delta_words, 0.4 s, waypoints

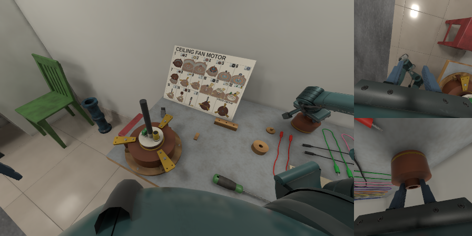R 616 436 433, 67 71 23, -32 0 95, 34. L -408 330 101, 0 100 0, 44 0 90, 46. Base. Head -18 46. Camera 513, 0 72 70, 100 0 0

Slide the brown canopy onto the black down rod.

R left 134 up 71 away 13 ccw 16 close 34 L right 0 B500500500
